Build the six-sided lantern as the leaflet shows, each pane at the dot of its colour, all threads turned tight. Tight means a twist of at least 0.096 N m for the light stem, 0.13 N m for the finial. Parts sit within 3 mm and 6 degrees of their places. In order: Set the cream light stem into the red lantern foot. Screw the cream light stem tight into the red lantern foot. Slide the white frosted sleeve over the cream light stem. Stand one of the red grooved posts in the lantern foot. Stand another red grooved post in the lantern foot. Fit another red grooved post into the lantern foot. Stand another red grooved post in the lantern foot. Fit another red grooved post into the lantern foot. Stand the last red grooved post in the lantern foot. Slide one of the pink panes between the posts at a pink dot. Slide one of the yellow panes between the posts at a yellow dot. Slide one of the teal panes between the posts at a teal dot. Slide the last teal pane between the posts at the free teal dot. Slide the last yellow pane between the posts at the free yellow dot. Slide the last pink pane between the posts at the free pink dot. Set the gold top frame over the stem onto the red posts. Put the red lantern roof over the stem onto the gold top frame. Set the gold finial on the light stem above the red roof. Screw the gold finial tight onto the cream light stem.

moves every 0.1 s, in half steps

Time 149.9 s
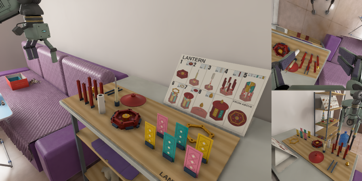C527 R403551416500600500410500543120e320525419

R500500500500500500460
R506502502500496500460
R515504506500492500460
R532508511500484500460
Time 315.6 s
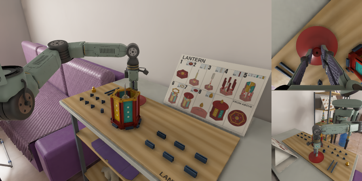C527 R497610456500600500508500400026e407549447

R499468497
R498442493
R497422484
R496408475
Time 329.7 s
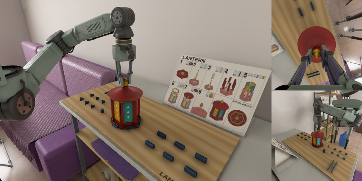C527 R489571407500600500404500471025e411538443

R500502500500612500500e504506501
R500502500499612502500e502504501
R500502500499612502500e500498500
R500502500500612500500e500500500
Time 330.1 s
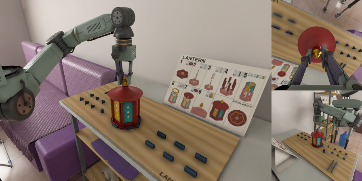C527 R489571407500600500412500547025e412539443

R500502500500612500500e496494499
R500502500499612502500e500500500
R500502500500612500500e498496499
R500502500500612500500
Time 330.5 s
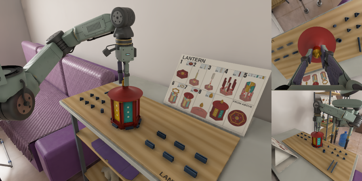C527 R489571406500600500472500596025e411538443

R500502500500604500500
R500502500500568500500
R500502500500528500500
hold
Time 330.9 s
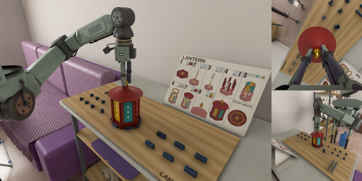C527 R489571406500600500521500598025e414543444

hold
R500502500500498500510
R500502500500498500509
hold
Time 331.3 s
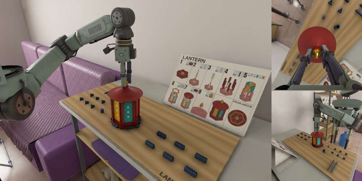C527 R489571406500600500521500598028e414543444

hold
R500500500500492500500
R500500500500454500500e488474493
R500500500500412500500
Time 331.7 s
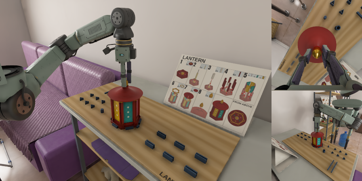C527 R489571406500600500517500599034e413542444

R499500502500388500500
R500500500500384500500
R500500500500386500500e476446479
R500498500500382500500e486466484
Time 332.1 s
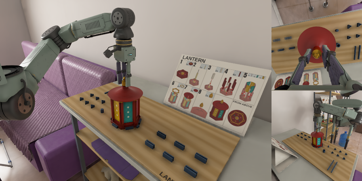C527 R489571407500600500435500576034e408531440

R500498500500384500500e497494497
R502500501500384500500e500502500
R502502501500384500500e499502502
R500500500500384500500e501506503
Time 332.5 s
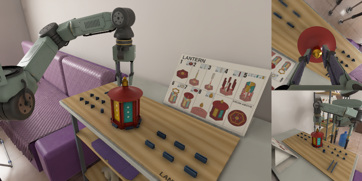C527 R489571407500600500400500503034e408530439

R500500500500386500500e497500501
R500500500500386500500e499502502
R498500499500384500500e496496499
R500500500500382500500e498498499
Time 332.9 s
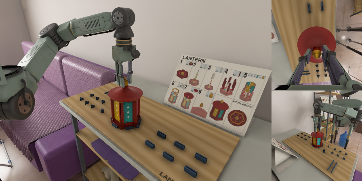C527 R489571407500600500429500429034e408530440

R500500500500382500500e498498499
R500500500500382500500e502502501
R500502500500382500500e502502501
R500500500500386500500e502502501
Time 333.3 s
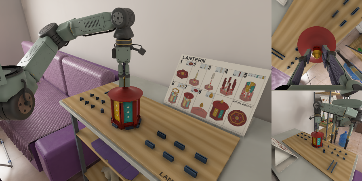C527 R489571407500600500505500400034e407530440

R500500500500384500500e502502501
R500500500500384500500e502502501
R500500500500382500500e502502501
R500500500500384500500e499494497
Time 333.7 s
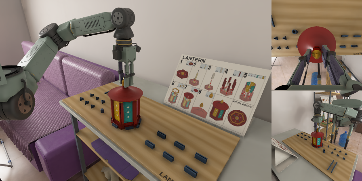C527 R489571407500600500576500435034e408530440

R500500500500382500500e501498498
R500500500500386500500e504506501
R500500500500384500500e501498498
R500500500499390502500e498490495
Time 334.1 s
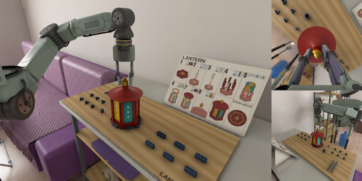C527 R489571407500600500599500512034e407530440

R500500500500428500500
R500500500500470500500e500500500
hold
R500500500500500500481
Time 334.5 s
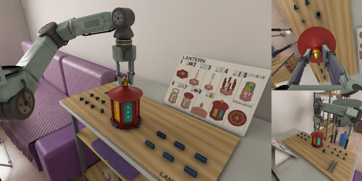C527 R489571407500600500590500543034e407529439

hold
hold
hold
hold
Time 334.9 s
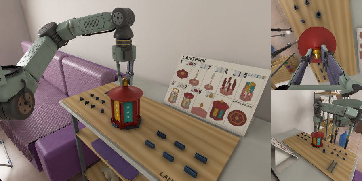C527 R489571407500600500590500543025e407529439

hold
hold
hold
R500500500500546500500
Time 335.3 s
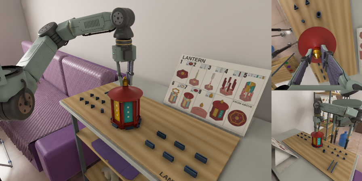C527 R489571407500600500591500541025e407529439

R500500500500592500500
R502500501500616500500
R502500501500616500500
R500500500500618500500e514526509
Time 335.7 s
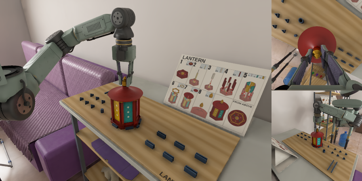C527 R489571407500600500593500462025e411538443

R500500500500614500500e502504501
R500500500500616500500e500502500
R500500500500618500500e498496499
R500500500500618500500e500498500
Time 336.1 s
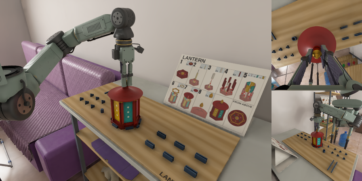C527 R489571407500600500535500406025e412539443

R500500500500614500500e500498500
R500500500500616500500e501498498
R500500500500616500500e502502501
R500500500500618500500e498498499
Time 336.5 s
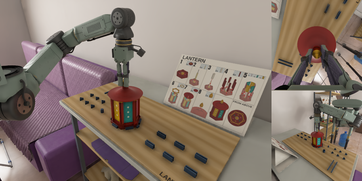C527 R489571407500600500457500410025e412539443

R500500500500618500500e500500500
R500500500500618500500e498498499
R500500500500618500500e498498499
R500500500500616500500e502502501
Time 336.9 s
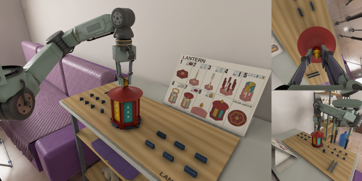C527 R489571407500600500404500472025e411538443

R500500500500616500500e500500500
R500500500500616500500e500500500
R500500500500616500500e498498499
R500500500500618500500e498496499
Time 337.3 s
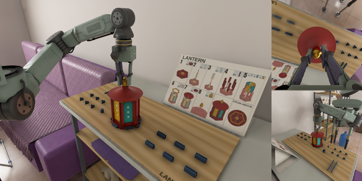C527 R489571406500600500414500551025e411539443

R499500502500618500500e502502501
R499500502500618500500e498498499
R502500501500618500500e506510502
R502500501500616500500e513520505
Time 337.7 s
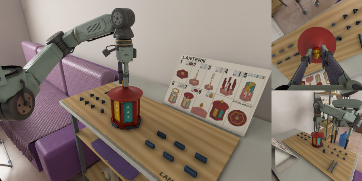C527 R489571406500600500480500598025e412539443

R502500501500608500500e508510503
R500500500500570500500
R500500500500528500500
hold
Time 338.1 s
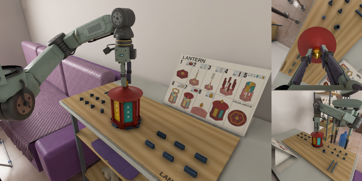C527 R489571407500600500521500598025e413541444

hold
R500500500500500500510
R500500500500500500509
hold
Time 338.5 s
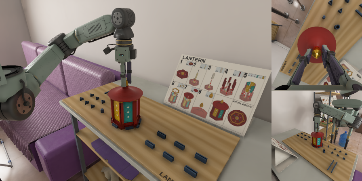C527 R489571407500600500521500598034e413541444

hold
R500500500500492500500
R500500500500454500500
R500500500500412500500e477458487
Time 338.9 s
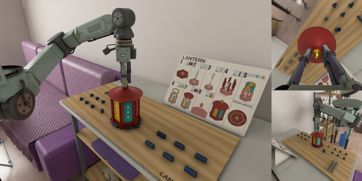C527 R489571407500600500501500600034e412540443

R500500500500388500500
R500500500500382500500
R500500500500384500500e487472489
R500500500500386500500e496496499
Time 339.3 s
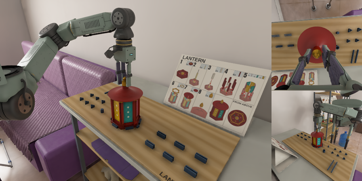C527 R489571407500600500427500569034e408530440

R500500500500384500500e498498499
R500500500500382500500e500502500
R500498500500384500500e499496497
R500500500500382500500e500500500
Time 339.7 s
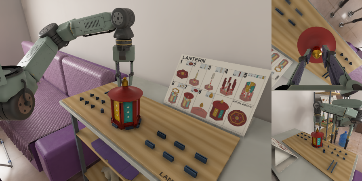C527 R489571407500600500400500493034e407530440

R500500500500384500500e503506503
R500500500500384500500e502502501
R500500500500382500500e501498498
R500500500500382500500e501498498
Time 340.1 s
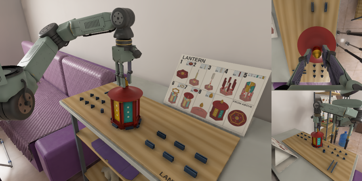C527 R489571407500600500430500429034e407530440

R500500500500384500500e502502501
R500500500500382500500e502502501
R500500500500382500500e502502501
R500500500500382500500e499494497
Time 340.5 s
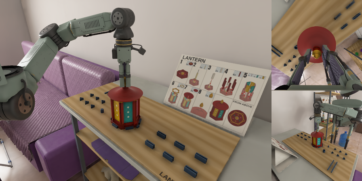C527 R489571407500600500516500401034e408531440

R500500500500386500500e500498500
R500500500500386500500e499494497
R500502500500384500500e501498498
R499500502500384500500e504506501
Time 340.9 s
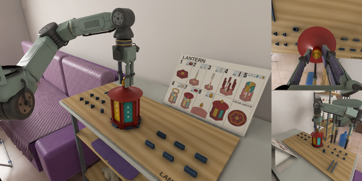C527 R489571407500600500576500436034e407530439

R500500500500384500500e502502501
R500500500500384500500e501498498
R500500500500384500500e501498498
R500500500500388500500e499496497
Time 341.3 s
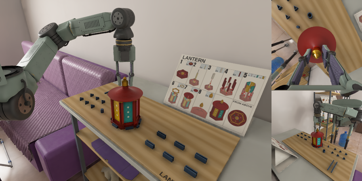C527 R489571407500600500597500522034e407530439

R500500500500428500500
hold
hold
R500500500500500500481
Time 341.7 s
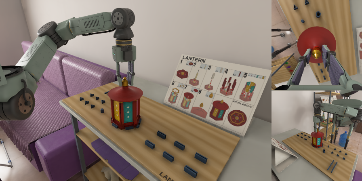C527 R489571407500600500590500543034e407529439

hold
hold
hold
hold
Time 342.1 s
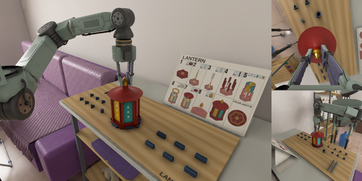C527 R489571407500600500590500543025e407529439

hold
hold
hold
R502500501500546500500
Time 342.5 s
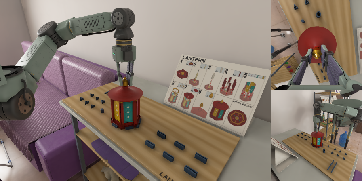C527 R489571407500600500591500541025e407529439

R502500501500592500500
R502500501498616499500e528558523
R500500500498616499500
R500500500500618500500e512526509
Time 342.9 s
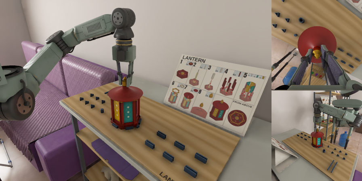C527 R489571407499600500593500463025e411538443

R500500500501618498500e498498499
R500500500498616499500e498498499
R502500501498618499500e498498499
R500500500498618499500e502502501
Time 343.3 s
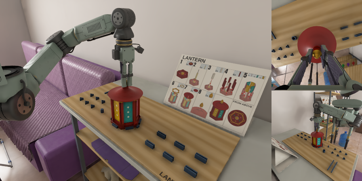C527 R489571407499600500536500407025e411538443

R500500500498618499500e497500501
R500500500498618499500e500500500
R500500500498616499500e502504501
R500500500498616499500e498500499
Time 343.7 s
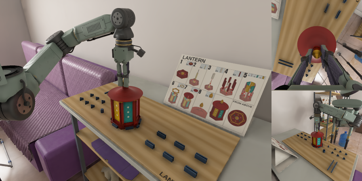C527 R489571407500600500464500407025e411538443

R501500498498614499500e502502501
R500500500498616499500e500500500
R500500500500616500500e500498500
R500500500499618502500e502504501
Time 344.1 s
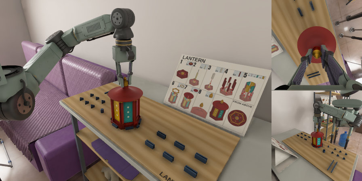C527 R489571407500600500407500462025e411538443

R500500500499616502500e501498498
R500500500499618502500e506508502
R500500500500614500500e502502501
R500500500500616500500e504504501
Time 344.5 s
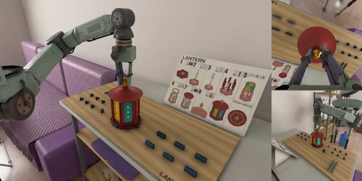C527 R489571407500600500414500551025e412539443

R500500500500618500500e500498500
R500500500500616500500e501496498
R500500500500616500500e504502499
R499500502500616500500
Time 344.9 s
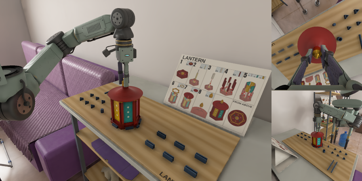C527 R489571406500600500479500598025e412539443

R499500502500610500500e508510503
R500500500500572500500e499492497
R500500500500528500500
R502500501502506501500
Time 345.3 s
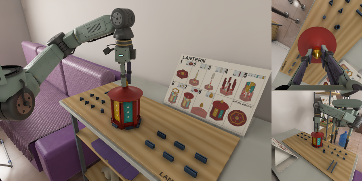C527 R489571406500600499521500598025e412540443

hold
hold
R500500500500500500510
R500500500500500500509
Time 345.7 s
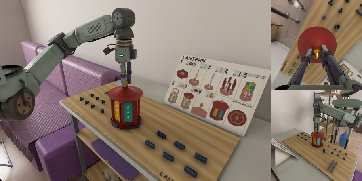C527 R489571406500600499521501598026e412540443

hold
hold
R500500500502492501500
R500500500502454501500
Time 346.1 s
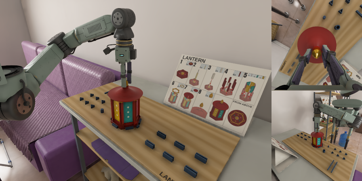C527 R489571407500600500516500599034e412540443

R500500500500412500500
R500500500500390500500e473448482
R499500502500384500500e475452482
R500500500500382500500e487474489
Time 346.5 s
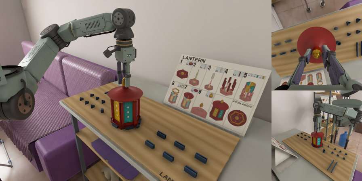C527 R489571407499600500452500588034e408531440

R500500500500384500500e496496499
R500500500500384500500e497496497
R500498500500384500500e498500499
R500500500500382500500e501506503
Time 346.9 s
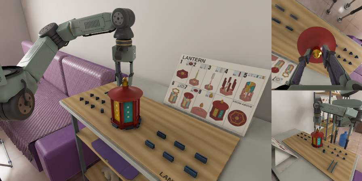C527 R489571407500600500401500514034e407530439

R500500500500384500500e499500502
R500502500502382501500e502502501
R500500500502384501500e499496497
R500500500500386500500e498498499
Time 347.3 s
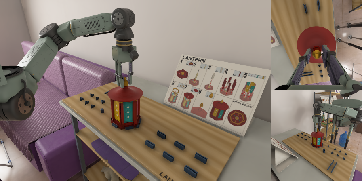C527 R489571407500600500422500437034e408530440

R499498502500384500500e501504503
R500500500500382500500e499502502
R500502500500384500500e500500500
R500500500500384500500e500500500
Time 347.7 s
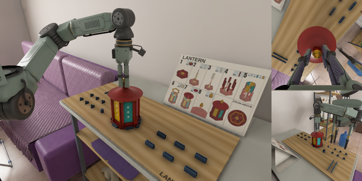C527 R489571407500600500495500400034e407530440

R500500500500384500500e500502500
R500500500500384500500e502502501
R500500500500382500500e502502501
R500500500500384500500e499494497
